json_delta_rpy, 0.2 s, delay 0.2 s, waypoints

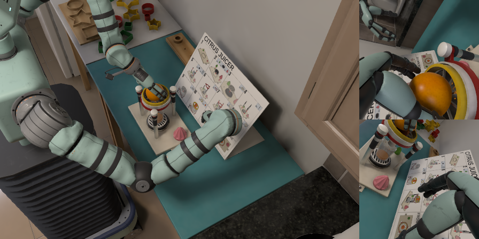R 485 -339 1033, 0 0 -100, 28 96 0, 81, tips 12 -8 104, 18 86 105, 3 86 105. L 408 -79 1018, 37 9 -93, -33 94 -5, 76, tips 13 5 104, 18 -84 105, 3 -84 105. Base. Camera 93 -875 1999, 28 52 -81, 88 -48 -1

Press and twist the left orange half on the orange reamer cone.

{"right": {"position": {"x": -0.4, "y": 0.2, "z": 0.3}, "rotation": {"roll": 0.6, "pitch": 0.6, "yaw": -0.3}, "thumb": {"thumb_x": 0.0, "thumb_y": -0.4, "thumb_z": -0.2}, "index": {"index_x": -0.1, "index_y": -0.5, "index_z": 0.1}, "middle": {"middle_x": 0.1, "middle_y": -0.1, "middle_z": -0.1}}, "left": {"position": {"x": -0.2, "y": -0.2, "z": 0.5}, "rotation": {"roll": -0.2, "pitch": 0.8, "yaw": -0.2}, "grip": 0.70, "thumb": {"thumb_x": -0.5, "thumb_y": -11.5, "thumb_z": 0.0}, "index": {"index_x": 0.0, "index_y": 11.0, "index_z": 0.0}, "middle": {"middle_x": 0.0, "middle_y": 10.4, "middle_z": 0.0}}, "base": {"forward": 0.5, "left": 0.1, "turn_left": 0.0}}
